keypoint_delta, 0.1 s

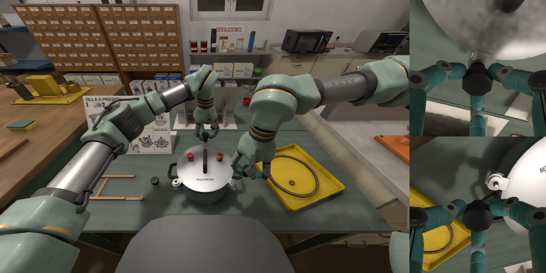R 133 364 243, 0 100 0, -57 -1 82, 30, tips 0 -23 146, 20 11 146, -20 12 146. L 2 402 445, 0 100 0, -65 0 -76, 30, tips 0 22 146, 20 -12 146, -20 -12 146. Base. Head 0 42. Camera 570, 0 68 74, 100 0 0

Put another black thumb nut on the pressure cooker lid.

R469504498499501518501501480t500511495i487492494m515491493 L499501500510500511491500489t500488495i487507494m515510492 B500500500 E500500
